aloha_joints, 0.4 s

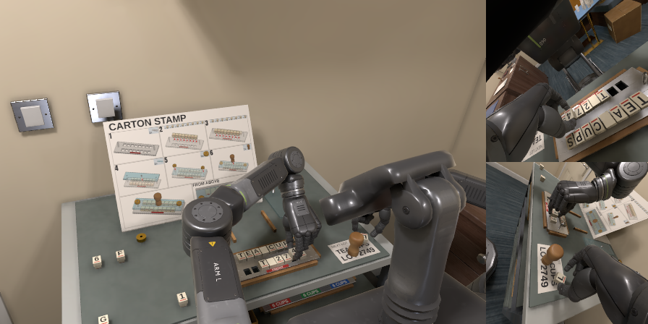R joints 116 82 -102 117 111 -57 -27, 426 -289 47, 2 4 -100, 54 84 4, 15, tips 15 26 124, 15 68 125, 7 43 74, -10 40 66, -21 39 59. L joints 103 -6 -91 56 130 -109 -113, 428 -72 47, -5 0 -100, 100 -2 -5, 9, tips 16 -29 124, 15 -62 126, 7 -45 62, -10 -43 56, -22 -42 51. Torso joints 187. Base. Camera -158 330 723, 78 -34 -52, -38 -93 4
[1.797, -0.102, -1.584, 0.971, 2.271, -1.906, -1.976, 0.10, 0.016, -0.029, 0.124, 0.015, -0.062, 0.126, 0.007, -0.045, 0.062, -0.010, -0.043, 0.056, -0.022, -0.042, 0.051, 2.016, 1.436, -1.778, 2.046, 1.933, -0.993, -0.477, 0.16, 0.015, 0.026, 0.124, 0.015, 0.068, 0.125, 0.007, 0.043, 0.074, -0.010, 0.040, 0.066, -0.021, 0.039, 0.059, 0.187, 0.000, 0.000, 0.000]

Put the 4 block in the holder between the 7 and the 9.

[1.794, -0.102, -1.585, 0.971, 2.269, -1.905, -1.977, 0.00, 0.016, -0.041, 0.121, 0.017, -0.050, 0.123, 0.007, -0.045, 0.062, -0.010, -0.043, 0.055, -0.021, -0.042, 0.051, 1.992, 1.442, -1.787, 2.054, 1.918, -0.966, -0.485, 0.16, 0.015, 0.026, 0.124, 0.015, 0.068, 0.125, 0.007, 0.044, 0.074, -0.010, 0.040, 0.066, -0.021, 0.039, 0.059, 0.187, 0.000, 0.000, 0.000]
